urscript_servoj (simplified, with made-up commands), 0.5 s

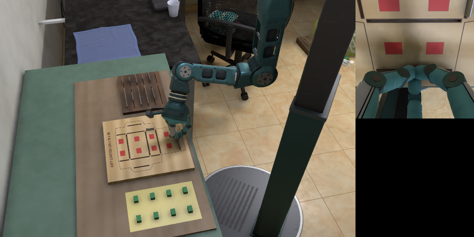R joints -33 -9 110 36 -84 116, 275 206 45, 0 1 -100, 16 -99 -1, 0, tips 0 -6 152, 6 3 151, -9 5 152. Torso joints 766. Base. Camera -134 980 1016, 33 -62 -71, -89 -46 0
servoj([-0.5800, -0.1506, 1.9227, 0.6357, -1.4639, 2.0232])
rq_move(255)
set_thumb([0.000, -0.006, 0.152])
set_index([0.006, 0.003, 0.151])
set_middle([-0.009, 0.005, 0.152])
set_torso([0.766])
set_base([0.000, 0.000, 0.0000])

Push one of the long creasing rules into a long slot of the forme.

servoj([-0.5813, -0.1504, 1.8956, 0.6358, -1.4426, 2.0087])
rq_move(245)
set_thumb([0.000, 0.008, 0.143])
set_index([-0.011, -0.007, 0.139])
set_middle([0.011, -0.006, 0.139])
set_base([0.000, 0.000, 0.0003])
